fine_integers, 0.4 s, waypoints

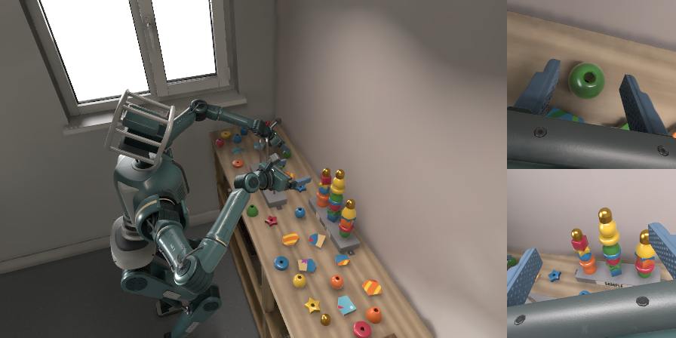R 509 -269 401, 90 33 -27, 34 -94 0, 110. L 709 299 77, 70 1 -72, 1 -100 0, 62. Base. Camera 111 -1122 1166, 22 75 -63, 95 -30 -3
50896,-26854,40128,-23092,-4099,-17540,11000,70918,29872,7694,-29054,-103,-11788,6228,0,0,0

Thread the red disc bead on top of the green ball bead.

51311,-28745,38498,-23625,-3646,-17528,11000,72054,29788,4574,-29073,-3,-11799,6228,5,-6,-1
